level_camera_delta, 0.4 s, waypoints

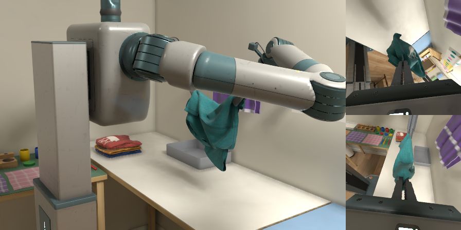R 235 230 1371, -38 72 57, 83 0 55, 8. L 91 233 1598, 33 71 -62, 94 -33 11, 4. Base. Camera 631, 0 20 98, 100 -1 0

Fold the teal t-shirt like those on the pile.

R496545494503500502499 L488444497516509490501 B500500500
